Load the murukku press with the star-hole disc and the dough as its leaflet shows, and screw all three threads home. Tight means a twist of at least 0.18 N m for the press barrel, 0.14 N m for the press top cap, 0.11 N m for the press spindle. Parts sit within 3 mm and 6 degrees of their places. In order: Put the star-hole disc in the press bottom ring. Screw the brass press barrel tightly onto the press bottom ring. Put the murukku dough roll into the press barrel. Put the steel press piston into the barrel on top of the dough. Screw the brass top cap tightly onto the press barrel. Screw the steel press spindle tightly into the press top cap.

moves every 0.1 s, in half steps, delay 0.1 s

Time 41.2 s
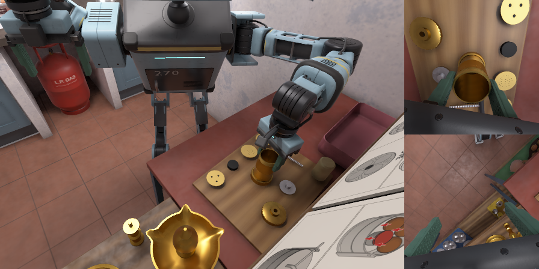C548 R417582366500600500599500511110e366539421 L550636348500600500452500588056e601584406

L500500500500504500500
L500504500500540500500
L500508500500588500500
L500510500499612498500e502512499
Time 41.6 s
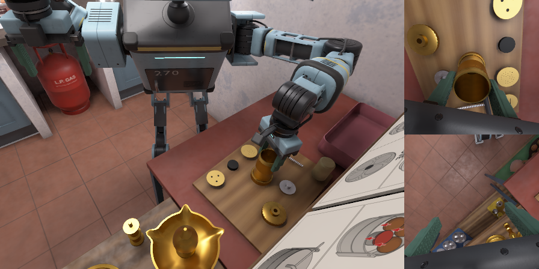C548 R417582366500600500599500511110e366539421 L550636348500600500472500596056e601584406

L500510500499618498500e503508500
Re500500500 L500510500499616498500e503508500
L500510500500614500500e504510502
L501510502500614500500e504512502
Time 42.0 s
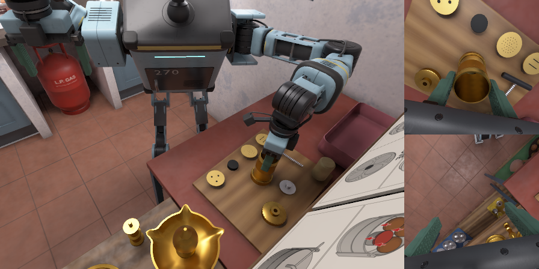C548 R417582366500600500599500511110e366538421 L550636348501600500556499583056e601586406

L501508502498614501500e504510502
L501508502498612501500e504512502
L500510500499612498500e501506502
L500510500499614498500e503508500
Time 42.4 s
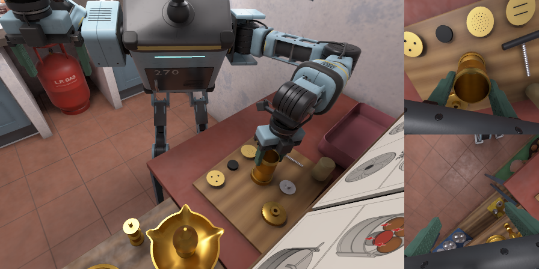C548 R417582366500600500599500511110e365539421 L550636348500600500599500513056e601587406

L501508502500614500500e503510500
L503508503500612500500e503508500
L503508503499614498500e501508502
L501508502499614498500e502506499
